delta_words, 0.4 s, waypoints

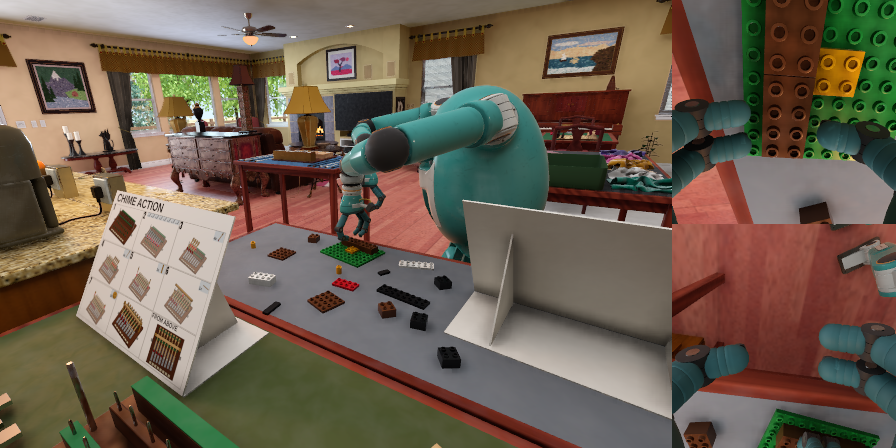R 94 363 1181, -1 100 0, 92 1 -38, 42, tips 0 -30 130, 12 29 131, -12 29 130. L 38 405 1005, -1 100 -1, -70 -2 -71, 40, tips 0 29 129, 12 -28 130, -12 -28 130. Base. Camera 436, -1 33 94, 100 4 0

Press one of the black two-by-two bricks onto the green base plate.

R right 0t500500500i500500500m500499501 L right 15 up 24 near 56 tipaway 1 ccw 6 open 2t500501500i500499500m500499500 B500500500
